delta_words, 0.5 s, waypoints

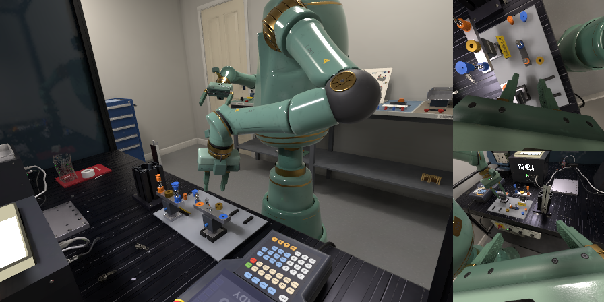R -70 154 1082, -33 53 -78, -94 -13 32, 110. L -63 332 639, -21 95 22, 97 18 18, 39. Base. Camera 450, -3 33 94, 100 8 0

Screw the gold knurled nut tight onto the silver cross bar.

R right 0 tipaway 0 L right 3 down 64 away 49 tipnear 16 cw 36 tipright 7 close 3 B500500500
